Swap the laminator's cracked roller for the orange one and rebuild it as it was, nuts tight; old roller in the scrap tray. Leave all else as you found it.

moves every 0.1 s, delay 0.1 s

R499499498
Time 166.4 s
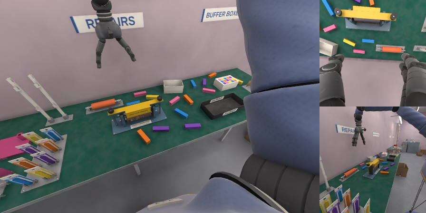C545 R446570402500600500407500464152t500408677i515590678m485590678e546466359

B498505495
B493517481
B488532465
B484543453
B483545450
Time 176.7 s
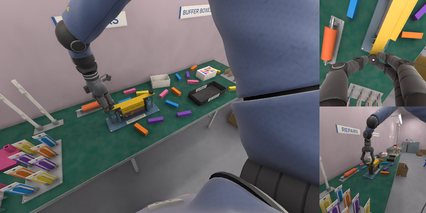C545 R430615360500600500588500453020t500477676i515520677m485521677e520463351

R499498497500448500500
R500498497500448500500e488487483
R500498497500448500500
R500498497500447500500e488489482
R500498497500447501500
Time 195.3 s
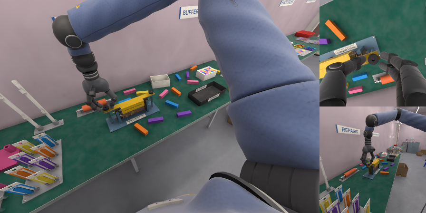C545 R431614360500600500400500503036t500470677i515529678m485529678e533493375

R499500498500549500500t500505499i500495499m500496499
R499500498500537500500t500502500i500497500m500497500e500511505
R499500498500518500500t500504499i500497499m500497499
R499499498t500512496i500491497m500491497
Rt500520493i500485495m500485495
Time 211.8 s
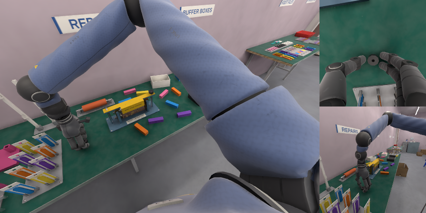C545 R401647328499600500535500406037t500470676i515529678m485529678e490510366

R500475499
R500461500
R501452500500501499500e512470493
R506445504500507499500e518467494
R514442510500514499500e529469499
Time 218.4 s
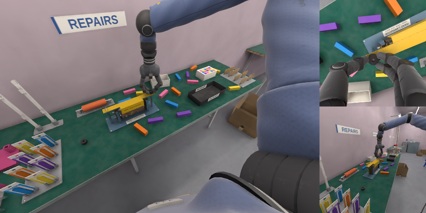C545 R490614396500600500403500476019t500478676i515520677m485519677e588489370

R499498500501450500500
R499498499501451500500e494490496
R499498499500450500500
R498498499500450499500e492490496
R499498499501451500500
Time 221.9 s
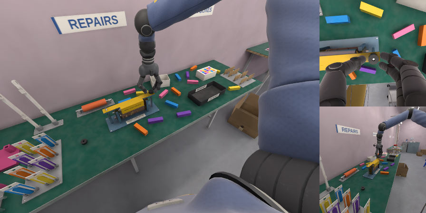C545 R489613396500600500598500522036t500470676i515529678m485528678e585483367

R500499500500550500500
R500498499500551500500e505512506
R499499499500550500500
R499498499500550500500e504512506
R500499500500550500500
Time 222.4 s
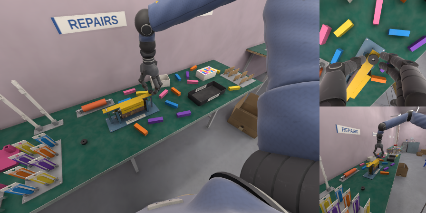C545 R489614396500600500577500436036t500470676i515529678m485528678e587488370

R501499500500550500500e505512505
R500499499500550500500
R500498499500550500500e504511504
R500499499500549500500
R500498499500549500500e504511504
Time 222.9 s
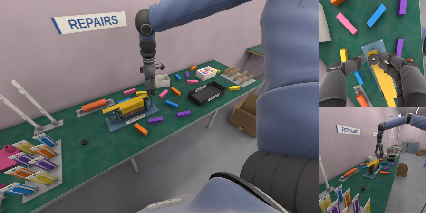C545 R489613397500600500496500400036t500470676i515529678m485528678e590494372

R500499498499550500500
R500499498499550500500e504511504
R501499498500550500500
R500498498500550500500e504511504
R499498498500550500500
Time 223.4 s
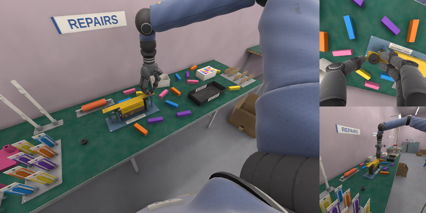C545 R490613396500600500419500442036t500470676i515529678m485528678e592499374

R499499498500550500500e501510504
R500499498500550500500
R500499498500550500500e503509503
R500499498500550500500
R499500498500550500500e502509503
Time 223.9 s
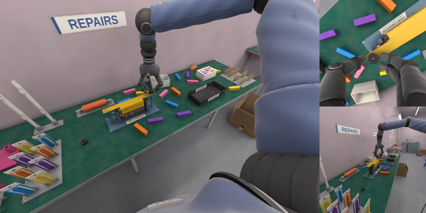C545 R490613396500600500404500529036t500470676i515529678m485528678e593503375

R499500498500550500500t500509500i500492500m500492500
R499500498500550500500t500511500i500489500m500489500e502510503
R499500498500544500500t500501500i500499500m500499500
R498499499500526500500t500504498i500498499m500498499
R499499499t500512495i500493497m500493497
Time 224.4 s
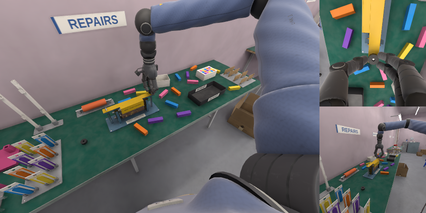C545 R489614396500600500458500591025t500475677i515523678m485522678e593507377

R500499499500501500500t500520492i500486495m500486495
hold
R499498499500494500500t500519493i500486496m500487496
R499498500500475500500e501496499
R500498500500458500500
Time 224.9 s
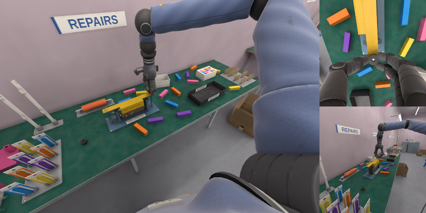C545 R490614396500600500454500589019t500478676i515520677m485519676e593506376

R500498500501450500500t500519492m500488496e500493497
R499498500501449500500
R499498500500449500500e499493498
R499498500500450500500
R499498500500449500500e498493498
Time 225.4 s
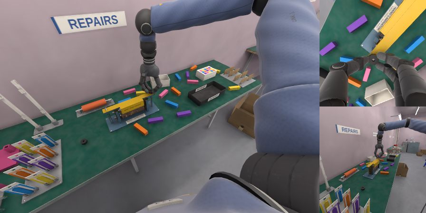C545 R490614396500600500402500521019t500478676i515520677m485519677e593502375

R499498500501449500500
R499498499501450500500e497492497
R499498499501450500500
R499498499500450499500
R499498499500450499500e495492498
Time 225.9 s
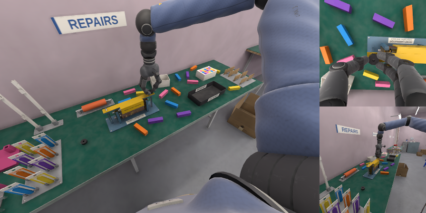C545 R490614397500600500424500435019t500478676i515520677m485519677e591498374

R499498499501450500500
R499498499501450500500e497491496
R499498499501450500500
R499498499500449500500e495491497
R499498499500449500500
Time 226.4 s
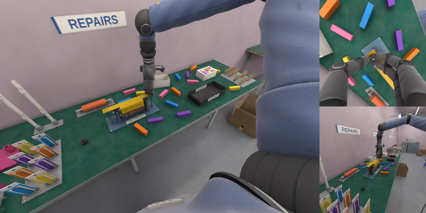C545 R489614397500600500504500400019t500478676i515520677m485519677e589492372

R499498499501450500500e495491497
R499498498501450500500
R499498498501450500500e496490496
R500498499501450500500
R500498498501450500500e496490495
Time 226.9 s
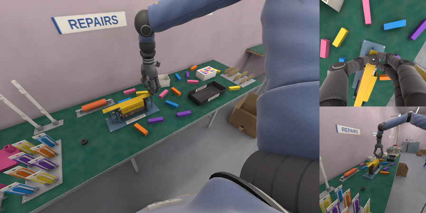C545 R489614396500600500582500442019t500478676i515520677m485519677e586487369

R500498498500450500500
R500498499500450500500
R500498499500450501500e496491495
R500498499501450501500
R500498499501450500500
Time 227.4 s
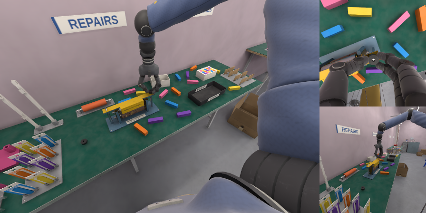C545 R489614396500600500596500529019t500478676i515520677m485519677e584481366

R500498499500450500500e494490495
R500498499500450500500t500510496i500492497m500493497
R500498499500450500500t500501500i500499500m500499500
R500498499500453500500t500499500i500501500m500501500e494490495
R500498499500470500500t500498500i500503500m500503500
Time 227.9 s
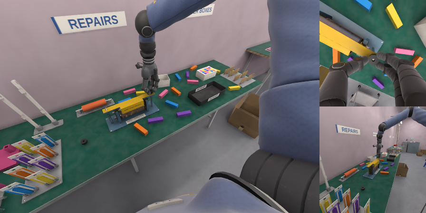C545 R489614396500600500536500593021t500476676i515521677m485520677e580475363

R500499499500488500500t500497500i500504500m500504500
Rt500495500i500506500m500507500
Rt500495500m500506501
R499498498501503500500t500497500i500504500m500505501
R498498498501518500500e516526514
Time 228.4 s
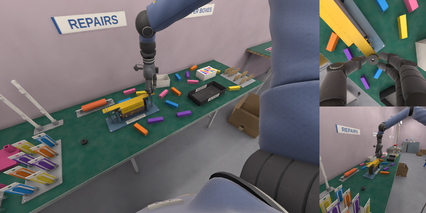C545 R489614396500600500519500598034t500470676i515527678m485527677e580474363

R498497499500536500500e524542522
R500498500499547500500
R499498500500550500500
R498497498500550500500
R499497498500550500500e505512505
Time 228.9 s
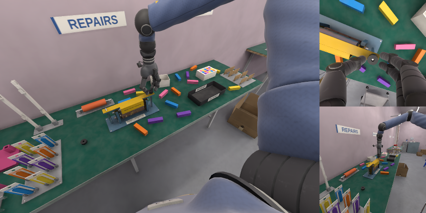C545 R489613396500600500578500563036t500470676i515528677m485528678e587488369

R499499499500550500500
R499500500500550500500
R499499500500551500500e503512505
R500499500500550500500
R499498499500547500500e501506503
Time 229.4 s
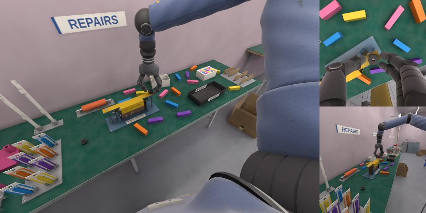C545 R489613396500600500597500476036t500470676i515528677m485528678e589493372

R500498499500546500500e500502501
R500498499500546500500
R500499499500548500500e503509504
R500499500499550500500
R500499500499550500500e503510504
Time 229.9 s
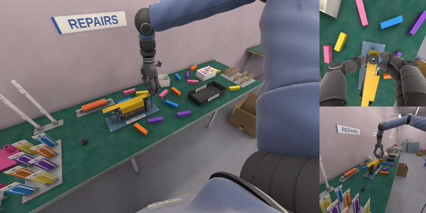C545 R489613397500600500545500411036t500470676i515528677m485528678e590496373

R501499499500550500500
R500498498500550500500
R500498498500550500500e503511504
R500499499500551500500
R500499499500551500500e502509503
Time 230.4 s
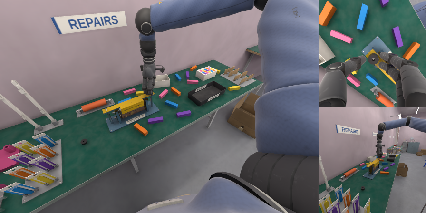C545 R489613397500600500456500410036t500470676i515528677m485528678e592501374

R500499498499551500500
R500498498500550500500e502509503
R500499498500550500500
R500498498500550500500e502509503
R500499498499550500500
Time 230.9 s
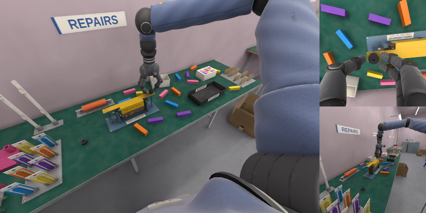C545 R489613396500600500402500480036t500470676i515528677m485528678e593505376

R500499498500548500500e502507502
R499500498500547500500
R499499497500547500500e498493498
R499500498500547500500t500507500i500494500m500493500e499491497
R498498498500548500500t500511500i500489500m500489500
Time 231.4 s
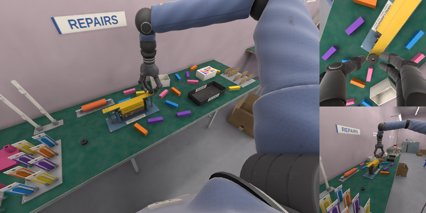C545 R490614396500600500422500563036t500470676i515528677m485528678e593504375

R499500498500546500500t500501500i500500501m500499500e502510503
R500500499500531500500t500505498i500497499m500496498
R499500499500512500500t500513494i500493496m500492496
Rt500519492i500486495m500486495
hold
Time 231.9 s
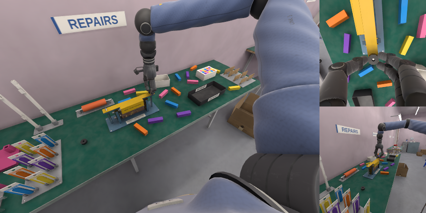C545 R490614396500600500465500594021t500477675i515521676m485520676e593506376

R499497499500498500500t500518493i500487496m500488496
R499497499500482500500
R499498500500463500500e501495498
R499497500500453500500
R499497500500450500500e500494498
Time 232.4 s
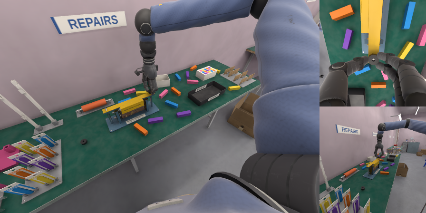C545 R490614396500600500436500577019t500478675i515521677m485519676e593504376

R499498500500449500500e500494498
R499498499501449500500
R499498499501450500500e499492497
R499498499500450500500
R499497499500450500500e498492497
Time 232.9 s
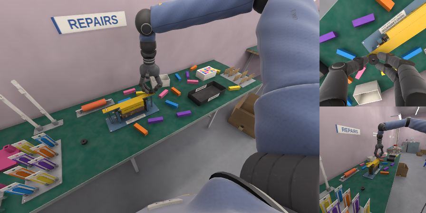C545 R490614396500600500400500497019t500478675i515521677m485519676e592500374

R499498499500449500500
R499498499501449500500e497492497
R499498499501450500500
R499498499500450500500
R499498499500449499500e495492498
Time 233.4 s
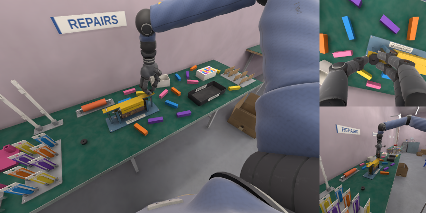C545 R489614397500600500441500419019t500478675i515521677m485519676e591496373

R499498499501449500500
R499498498501450500500e496490496
R499498498500450500500
R499498498500449500500e495490496
R500498498501449500500
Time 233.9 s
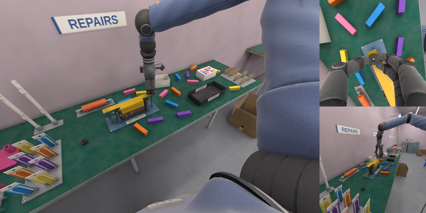C545 R489614397500600499529499404019t500478675i515521677m485519676e588490370

R500498498501449500500
R500498499501450500500e495490496
R500498499501450500500
R500498498501450500500
R500498499500450500500e495490495
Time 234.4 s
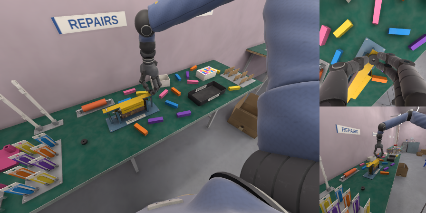C545 R489614396500600500594500465019t500478675i515521677m485519676e586484368

R500498499500449500500
R500498499501449500500
R500498499501449500500e495490495
R500498499500450500500
R500498499500450500500t500514495i500490497m500490497e494489494
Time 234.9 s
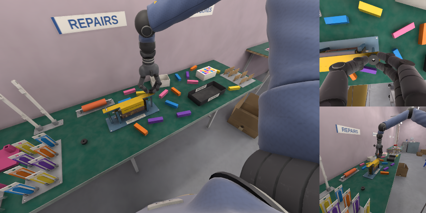C545 R489614396500600500585500553019t500478675i515521677m485519676e582478365

R500498500500449500500t500506498i500496499m500496499
R500498500501449500500t500499500i500501500m500501500
R500498499501460500500t500498500i500502500m500502500e495492496
R500498499500480500500t500498500i500503500m500504500
Rt500497500i500504500m500504500
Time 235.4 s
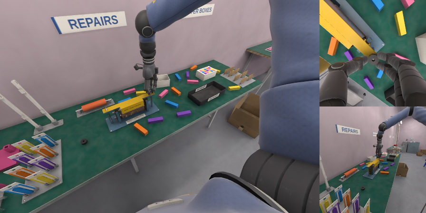C545 R489614396500600500520500598024t500475676i515523677m485521677e579473362

hold
Rm500502500
R499498498500511500500t500498500i500502500m500503500e506510506
R498498499500530500500i500502501m500504501
R499498500500545500500t500498501i500502501
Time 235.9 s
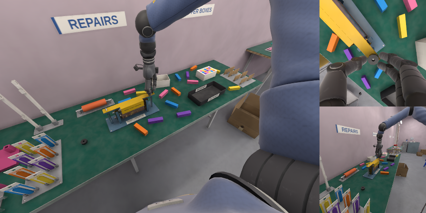C545 R489613396500600500529500596031t500472676i515527677m485525677e581476364

R499498499500550500500t500498501i500502501
R499498498500550500500e507514507
R498498499500550500500m500501500
R498498499500550500500
R499499499500551500500e505513507
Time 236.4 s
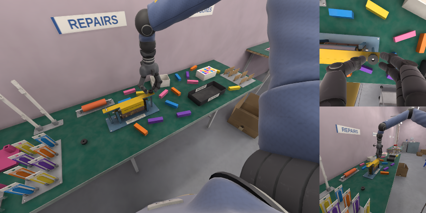C545 R489613396500600500593500536036t500470677i515528678m485528678e585483367

R500499500500551500500
R500499500500550500500
R499499500500550500500e504513506
R499498500500550499500
R499498499500550500500e503511505
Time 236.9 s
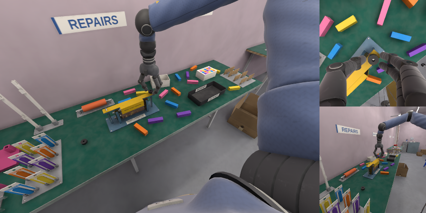C545 R489613397500600500585500448036t500470677i515528678m485529678e587488370

R500499499500551500500
R501499499500550500500
R501499499500550500500e504512505
R500499499500550500500
R499498499500550500500e503510504
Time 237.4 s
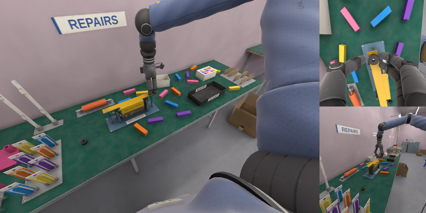C545 R489613397500600500510500401036t500470677i515528678m485529678e590494372

R500498499499550500500
R500498498499550500500e504511504
R501499498500550500500
R500499498500551500500e503510503
R500499498500551500500
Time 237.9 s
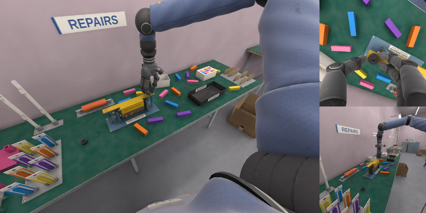C545 R490613397500600500427500431036t500470677i515528678m485529678e592499374

R500499498500550500500
R500499498500550500500e502510504
R499499498499550500500
R499498498499550500500e502509503
R500500498500550500500
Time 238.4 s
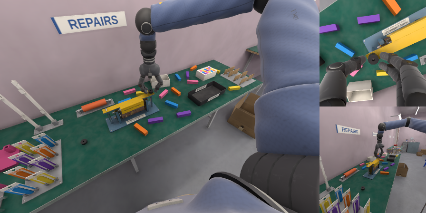C545 R490613396500600500401500516036t500470677i515528678m485529678e593503375

R499499498500549500500t500501500i500499500e502509503
R499500498500548500500t500509500i500490500m500492500
R499500498500548500500t500503499i500498499m500499500e501509503
R499500498500544500500t500510497i500492498m500493499
R499499499500527500500t500499500i500495500m500496500
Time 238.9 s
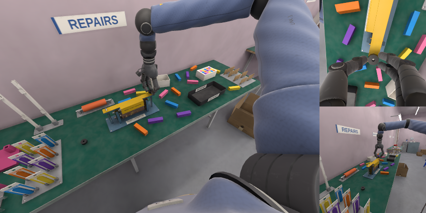C545 R490614396500600500450500587027t500475676i515524678m485525678e593507377

Ri500497501
Ri500503501m500497501
R499499498m500496500
R500499498500495500500t500506498i500495498m500497499
R500499499500478500500t500510497i500490498m500495498e500497499
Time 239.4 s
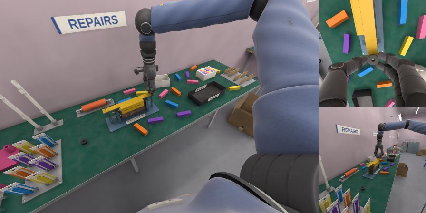C545 R489614396500600500464500593025t500474677i515523678m485520678e594508377

R500498499500460500500i500490498m500494498
R500498499501452500500t500510497i500491498m500493498
R500498499501450500500t500512496i500490497m500492497e499494498
R500498499500451500500t500514495i500488496m500490496
R499498500500451499500t500515494i500486495m500488496e497493498
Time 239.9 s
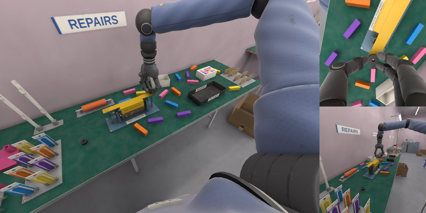C545 R490614396500600500410500544020t500477676i515520678m485519678e593504376

R499498500500450500500t500518493i500484494m500486495
R499498500501449500500e498492497
R500498500501449500500t500519492
R499498500501450500500i500484494e496493498
R499498500500450500500
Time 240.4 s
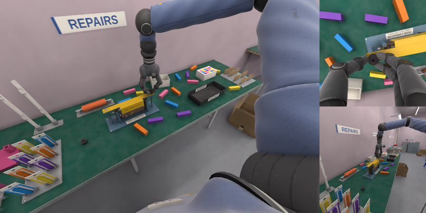C545 R490614396500600500410500456019t500477676i515520678m485519677e592500374

R499498500501450499500e496491497
R499498499501449500500
R499498499501449500500e496491497
R499498500501450500500
R499498499501450500500
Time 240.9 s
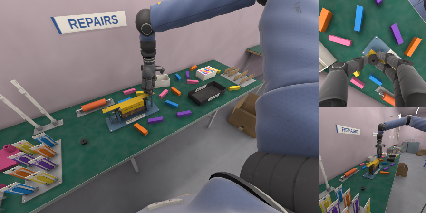C545 R489614397500600500480500402019t500478676i515520678m485519678e590495372

R499498499501450500500e495490496
R499498499501449500500
R499498499501449500500
R499498499501450500500e495492497
R499498499501450500500
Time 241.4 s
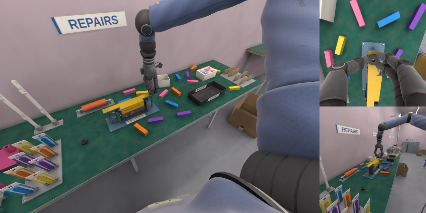C545 R489614397500600500566500425019t500478676i515520678m485519678e588489370

R499498499501449500500
R499498499500449500500e495491496
R499498499500450500500
R499498499501449500500e495489495
R500498498501450501500
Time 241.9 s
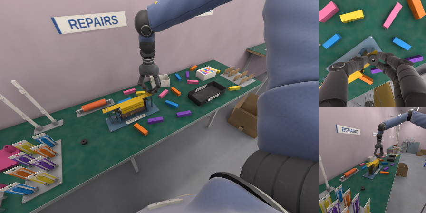C545 R489614396500600499600500506019t500478676i515520678m485519678e585483368

R500498498501450500500e496490495
R500498499500449500500
R500498499500449500500t500512496i500489496m500491497e494489494
R500498499500449501500t500503499i500497499m500498499
R500498499500451500500t500499500i500501500m500501500
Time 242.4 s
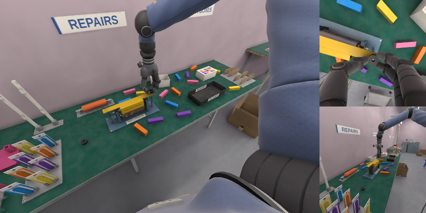C545 R489614396500600500555500583020t500477676i515519678m485519678e582477364

R500499499500466500500t500498500i500503500m500503500
Rt500497500i500504500m500504500
R499498498t500495500i500507500m500507500
R499498498500500500500t500494500i500507500m500508500
Rt500497500m500506500
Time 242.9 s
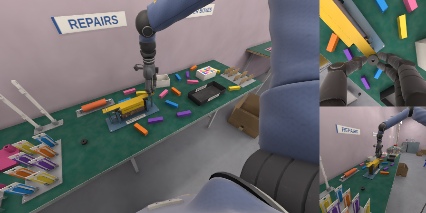C545 R489613396500600500519500598031t500472676i515525678m485525678e581476364

R499498499500515500500e508516509
R499497499500535500500
R500498499500547500500
R499497499500550500500
R498498499500550500500
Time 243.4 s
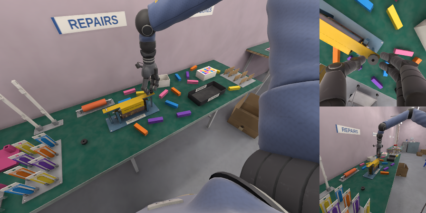C545 R489613396500600500564500577037t500469676i515529678m485529678e585483367

R499498500500551500500
R500499499500551499500e503512506
R499499499500550499500
R498498499500550500500e503511505
R499499500500550500500
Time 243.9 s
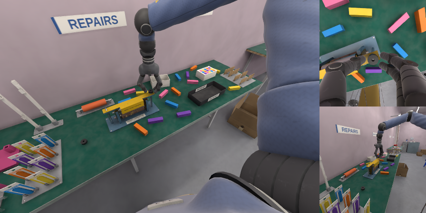C545 R489613396500600500600500495037t500469676i515529678m485529678e587489370

R500499500500550500500e505512505
R500498500500550500500
R500498499500549500500e505511505
R500499499500547500500e502506503
R500499499500546500500e500502501
